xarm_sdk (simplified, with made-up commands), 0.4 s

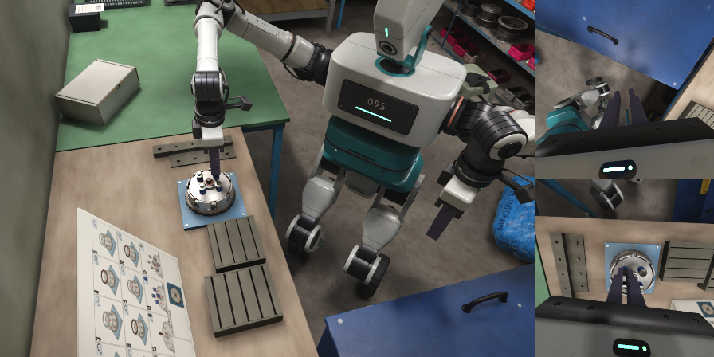R 453 -294 106, 0 1 -100, 75 66 0, 9. L 400 249 206, 0 0 -100, 99 -17 0, 20. Base. Camera 989 171 855, -58 -33 -74, -54 84 5
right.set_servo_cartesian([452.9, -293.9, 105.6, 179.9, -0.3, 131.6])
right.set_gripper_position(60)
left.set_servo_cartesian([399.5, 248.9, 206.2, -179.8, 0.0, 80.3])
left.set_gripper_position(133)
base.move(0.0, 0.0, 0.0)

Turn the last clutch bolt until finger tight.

right.set_servo_cartesian([452.9, -293.9, 105.5, 179.9, -0.3, 116.5])
right.set_gripper_position(0)
left.set_servo_cartesian([399.6, 248.9, 206.1, -179.8, 0.0, 80.3])
